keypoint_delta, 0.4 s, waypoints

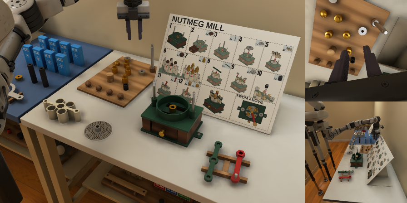R -72 472 1035, 0 100 -1, 100 0 3, 27. Base. Camera 645, -1 60 80, 100 1 0

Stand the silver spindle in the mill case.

R563507515501500490497500515 B500500500
